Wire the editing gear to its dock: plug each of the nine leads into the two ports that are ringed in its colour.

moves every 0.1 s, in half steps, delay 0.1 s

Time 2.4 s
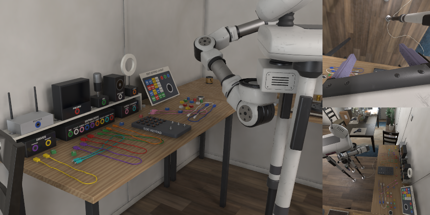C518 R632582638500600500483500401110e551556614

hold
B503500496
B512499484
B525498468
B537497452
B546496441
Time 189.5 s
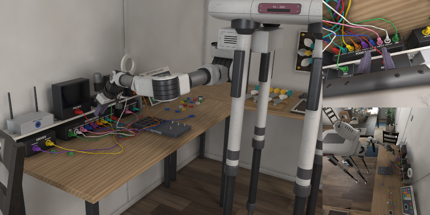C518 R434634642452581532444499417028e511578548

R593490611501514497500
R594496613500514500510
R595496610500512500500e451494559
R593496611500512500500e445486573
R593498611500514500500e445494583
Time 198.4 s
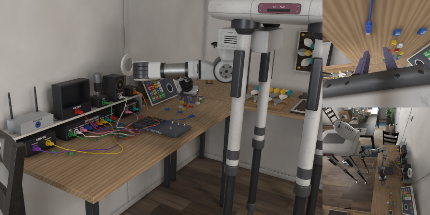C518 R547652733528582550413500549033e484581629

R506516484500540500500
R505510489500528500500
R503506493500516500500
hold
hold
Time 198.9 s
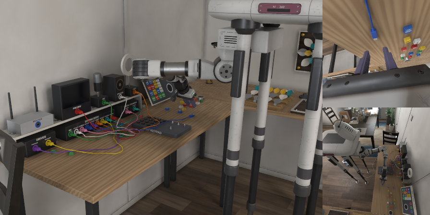C518 R548654730538582543426500567033e484581629

hold
R500514500
R498530501500502500500
R498544501500504500500e503520508
R497550499500504500500
R497548499500504500500
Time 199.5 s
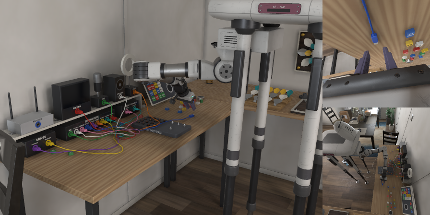C518 R548662730539582542427500568033e485585630

R500542500
R500534500
R502526499
R500514500
R500506500
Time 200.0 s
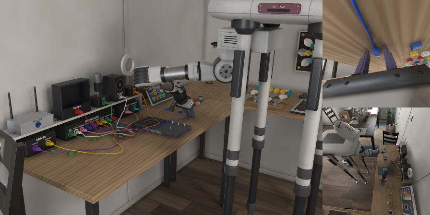C518 R548670730540582541428500569033e486591631

hold
R500504500500500500467
hold
hold
hold
R500504500
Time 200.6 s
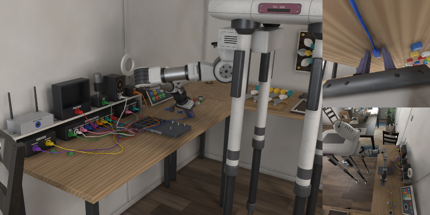C518 R547670730540582542428499569015e486591630

hold
hold
hold
R500484500e499482506
R499460498498498501500
R491426494500494500500
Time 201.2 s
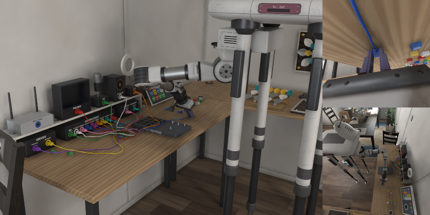C518 R547666730539582542427500569015e485587631

R483404485500488500500
R468388473500478500500e487426444
R458382466500472500500e492414431
R449382457499470498500e499416419
R445386450499470498500e507422409
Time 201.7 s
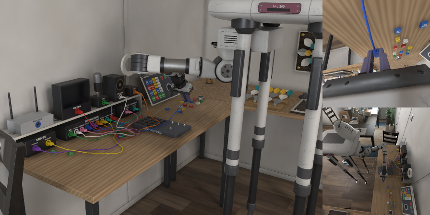C518 R537635722529582549414500551015e483569615

R438396440500470500500e514432395
R430406431500470500500e523444384
R425418423500472500500e531458374
R421428418500476500500e540472372
R418436413500478500500e547486372
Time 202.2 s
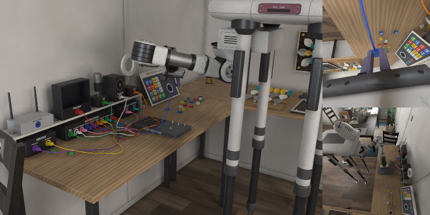C518 R519613702516582555404499528015e490555585

R413444409500478500500e554496380
R412450407500478500500e560502388
R409456407500478500500e563510396
R408464405500478500500e563518407
R404472403500478500500e562520420
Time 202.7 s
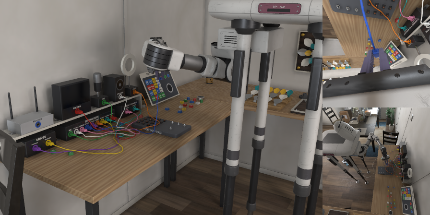C518 R499602680506582557401499511015e505556557

R404480403500478500500e560520431
R402486404500478500500e555522442
R401496402500480500500e550520452
R401504402500480500500e542522462
R401510402499478498500e535522469
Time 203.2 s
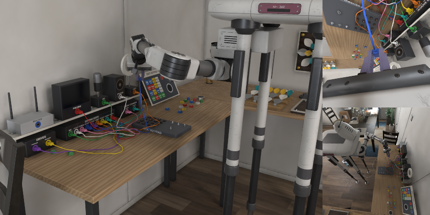C518 R471599652494582558400500490015e519562542

R401512405500478500500e528520477
R399516406498478501500e519516485
R397520407498478501500e511516491
R397528410498476501500e504518495
R396532413500476500500e496518501
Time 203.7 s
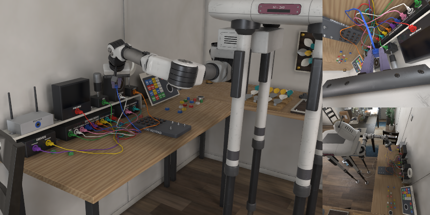C518 R445604628483582555404500470015e523568538

R395538419500474500500e487522506
R393542420498474501500e482518512
R393548422498474501500e477522516
R393550427498472501500e467526522
R391552431498468501500e463522527
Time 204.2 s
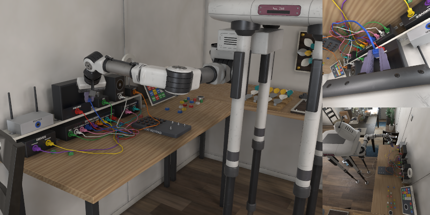C518 R418616607471582550414501449015e518573541

R391556431498464501500e460520529
R393554437500456500500e460514534
R396548445498450501500e458508538
R404546468498454501500
R416546493499464503500
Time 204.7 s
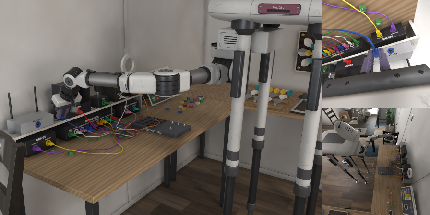C518 R394628593457582537436501423015e507578551

R431544515499478503500
R445538525498490501500
R457530529500496500500e463512553
R469522526
R483512514
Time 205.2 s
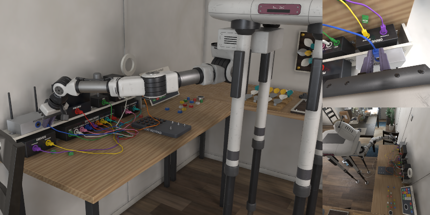C518 R380637598453582532445500417015e497582565

hold
hold
hold
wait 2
R491502508
R481504515
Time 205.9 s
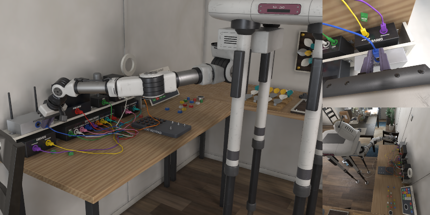C518 R379637599452582532445500417015e496583566

R479504519
R483502514
R485500510
R485500510
hold
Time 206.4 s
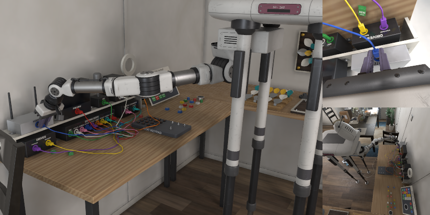C518 R375638602453582532445501417015e492584574

hold
R495500503
hold
R493500504
R487500509
R480500513501500504500
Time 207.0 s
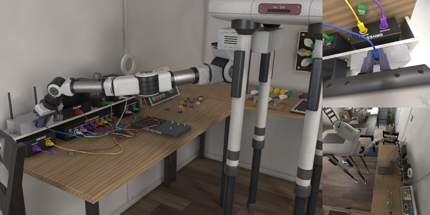C518 R374638603454583532444501417015e491584576

R473500518502498506500
R470500520503498508500
R473500518
hold
R477500516
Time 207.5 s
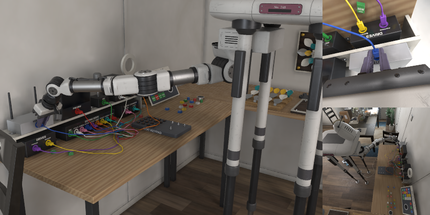C518 R373638604454583532444501417015e490584579

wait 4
R485498510502498506500
R493498504501498504511
R497498502
hold
hold
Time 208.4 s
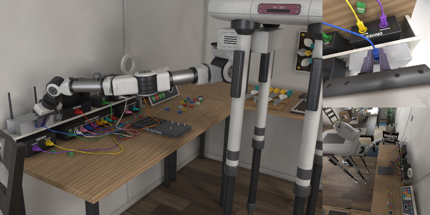C518 R373638604453583531445500417015e491584577

hold
hold
hold
hold
R501498497
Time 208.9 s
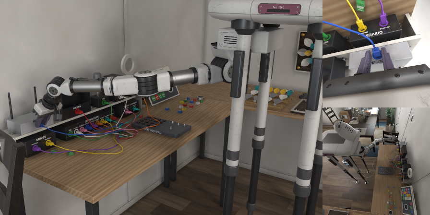C518 R373638604452582531445500417026e491584577

R510484493
R520466487e518474459
R533448481e523464444
R543440481e536458435
R558456504
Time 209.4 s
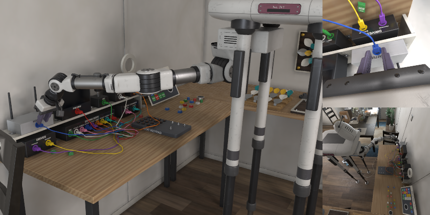C518 R378630601452582531445499416026e496578566

R571478534
R578510559
R575528570e529488464
R572546575502502499500e519492478
R566552574502502499497e509496489
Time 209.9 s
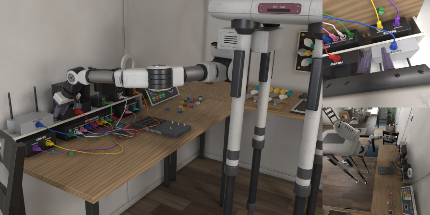C518 R396630612452582531445499416026e505573554

R563558573e506504494
R562560572e500504500
R559562567e493512507
R553556561
R539544548
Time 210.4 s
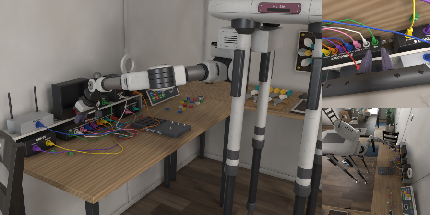C518 R413646632452582532445500417023e505575554

R527530533e493510507
R513516516e494502506
hold
hold
hold
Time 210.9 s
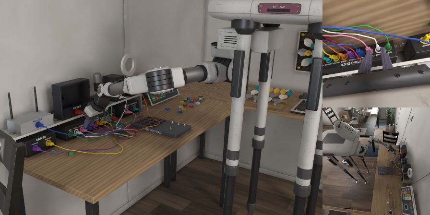C518 R416651636452582532445500417023e504576555

hold
R492512506
R483524511
R478534514
R474534515
R474534515
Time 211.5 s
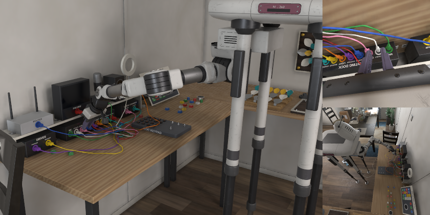C518 R413656638452582532445500417023e501581559

R473532518
R473526518
R472516516e483508528
R475508517
R480506513
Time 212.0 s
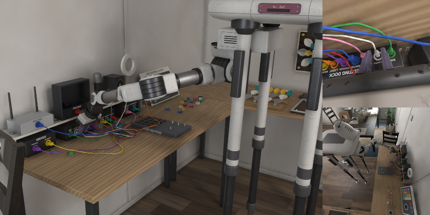C518 R406662643452582532445500417023e496585567

R488504508
hold
hold
R500500500500500500477
hold
hold
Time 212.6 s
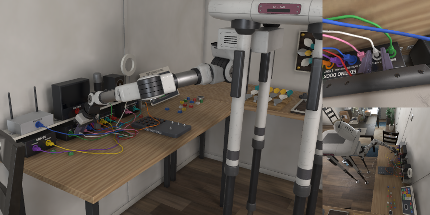C518 R403663644452582532445500417023e495586568

hold
hold
hold
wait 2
R493500504
R488500508501500502500
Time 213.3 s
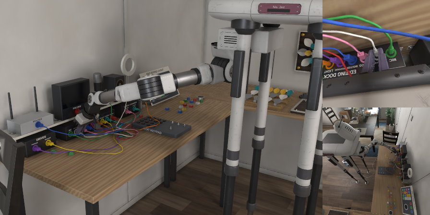C518 R403663644453582532445500417011e495586569

R483500511502500503500
R480500513
hold
hold
R487500506
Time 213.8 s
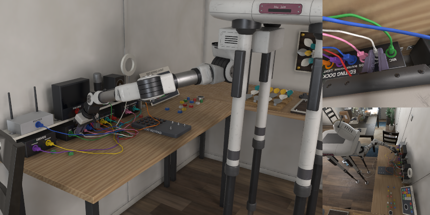C518 R403663644453583532445500417011e495587569

R496500501501500504513
R498500501
R497500502501500502500
hold
hold
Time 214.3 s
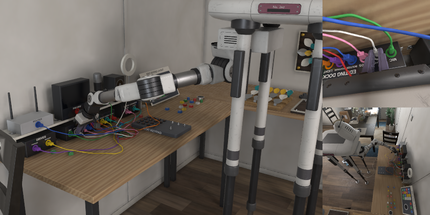C518 R403663644453582531445500417011e495587569

hold
R498500501
hold
R502496499
R512488492
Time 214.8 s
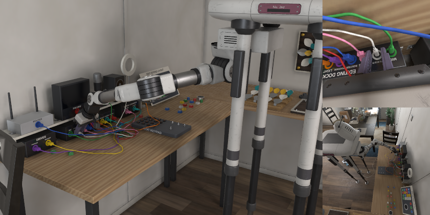C518 R403662645452582532445500417024e495587569

R523474484e514474471
R535460474e523462458
R545450470e530458451
R550440467e535454448
R552432466500500500500
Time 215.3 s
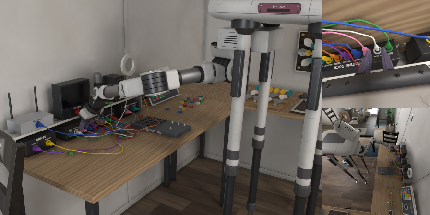C518 R414650637452582532445500417024e501578558

R553424464
R556422465499500498515e549444451
R562424471498498497500e547438459
R570428479494494492540e542436469
R584440492493490486500e533430485
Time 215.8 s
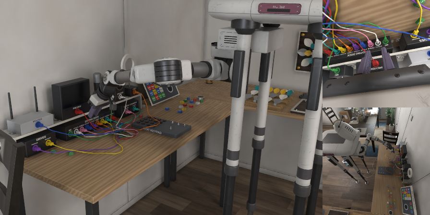C518 R428633630453583529447499415041e513563547

R590450502491488482529
R591458507489488481500
R585462508489488481500
R565470507492490484500e508474502
R542480506495494489500e502504496
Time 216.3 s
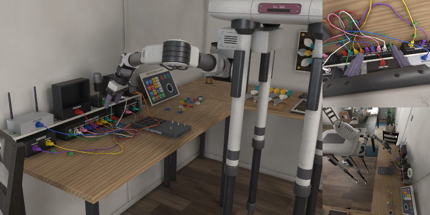C518 R450622631463591517456499410070e518549546

R521490503e499514496
R508498502499498496500
hold
R498500501
hold
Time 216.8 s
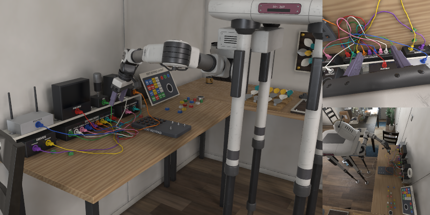C518 R452621632466593516457500410070e518551546

hold
hold
hold
hold
hold
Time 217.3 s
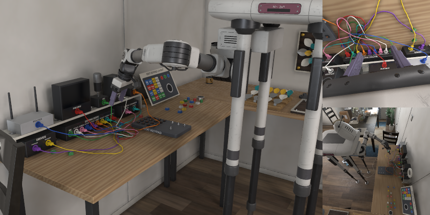C518 R452621632466593516457500410070e518551546

hold
hold
hold
hold
hold
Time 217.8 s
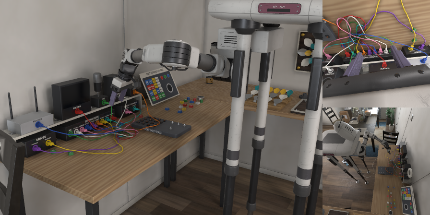C518 R452621632466593516457500410070e518551546

done
